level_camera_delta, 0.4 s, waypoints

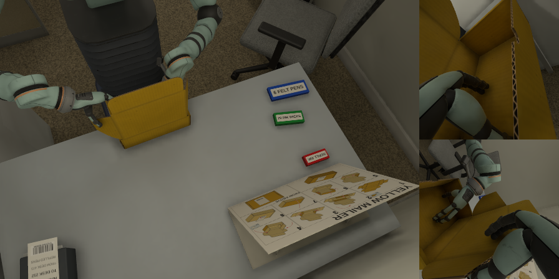R -231 765 371, 37 89 -28, 85 -20 49, 55, tips 10 4 104, 18 70 105, 4 74 105. L -109 947 490, 0 100 -2, 51 2 86, 81, tips 13 7 103, 18 -90 104, 3 -90 105. Base. Camera 1760, 6 93 38, 100 -6 0

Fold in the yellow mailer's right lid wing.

R500504511505526501448t504534494i499476496m500488498 L500511500504500499500t501499500i500500500m501499501 B500500500
